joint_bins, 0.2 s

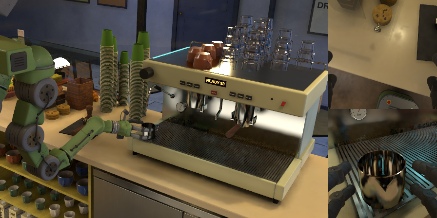R joints 2 -22 35 97 127 50 -65, 607 -326 143, 85 -47 -23, -48 -88 0, 80, tips 19 -48 147, 18 47 147, -18 48 147, -18 -48 147. L joints 16 -26 92 78 114 155 -156, 488 312 254, 45 13 -88, 26 -96 0, 126, tips 18 74 147, 18 -74 147, -18 -74 147, -18 74 147. Torso joints 783. Camera -868 -1275 901, 81 47 -35, 52 -85 6

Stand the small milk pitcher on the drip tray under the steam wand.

123 117 133 140 123 137 125 211 128 120 128 128 136 128 128 136 128 128 120 128 128 128 128 128 128 128 128 255 128 128 128 128 128 128 128 128 128 128 128 128 128
